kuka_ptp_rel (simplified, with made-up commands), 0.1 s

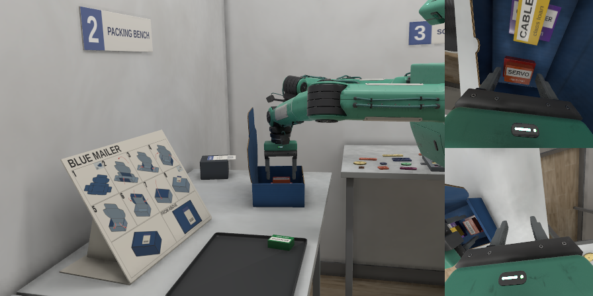R joints 87 64 -81 115 83 -91 65, 554 -331 152, 18 -1 -98, -24 -97 -3, 50. L joints 93 -2 -103 75 -83 78 -17, 582 -133 58, 0 0 -100, 100 -6 0, 78. Torso joints 514. Base. Camera 641 1388 449, 9 -98 -19, -100 -9 -4

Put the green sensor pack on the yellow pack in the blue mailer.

R: PTP_REL {A1 0.01, A2 -0.09, A3 -0.01, A4 -0.09, A5 0.00, A6 -0.03, A7 -0.01}
L: PTP_REL {A1 1.01, A2 1.39, A3 0.79, A4 1.22, A5 0.75, A6 1.03, A7 -0.72}
